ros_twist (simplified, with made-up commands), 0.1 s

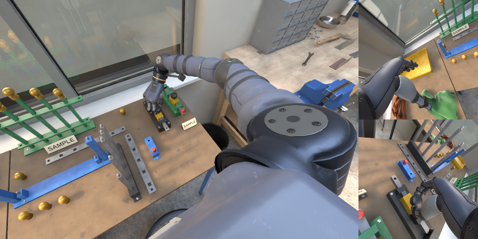R 547 -312 98, -1 0 -100, -26 97 0, 25, tips 16 28 124, 24 68 125, 6 67 124, -10 42 56, -22 41 51. L 379 479 345, 0 0 -100, -100 0 0, 96, tips 15 12 123, 21 -106 124, 4 -106 125, -13 -107 122, -28 -104 102. Base. Head -42 54. Camera 104 -49 709, 43 -39 -81, -68 -74 0

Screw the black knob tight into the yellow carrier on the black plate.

right_twist: {linear: {x: 0.002, y: -0.004, z: -0.001}, angular: {x: 0.01, y: -0.03, z: -1.98}}
right_gripper: {position: 0.011}
right_thumb: {thumb_x: 0.000, thumb_y: 0.000, thumb_z: 0.000}
right_index: {index_x: 0.000, index_y: 0.000, index_z: 0.000}
right_middle: {middle_x: 0.000, middle_y: 0.000, middle_z: 0.000}
right_ring: {ring_x: 0.000, ring_y: 0.000, ring_z: 0.000}
right_little: {little_x: 0.000, little_y: 0.000, little_z: 0.000}
left_twist: {linear: {x: 0.000, y: 0.000, z: 0.000}, angular: {x: 0.00, y: 0.00, z: 0.00}}
left_gripper: {position: 0.096}
left_thumb: {thumb_x: 0.000, thumb_y: 0.000, thumb_z: 0.000}
left_index: {index_x: 0.000, index_y: 0.000, index_z: 0.000}
left_middle: {middle_x: 0.000, middle_y: 0.000, middle_z: 0.000}
left_ring: {ring_x: 0.000, ring_y: 0.000, ring_z: 0.000}
left_little: {little_x: 0.000, little_y: 0.000, little_z: 0.000}
cmd_vel: {linear: {x: 0.000, y: 0.000}, angular: {z: 0.00}}
head: {pan: 0.00, tilt: 0.00}
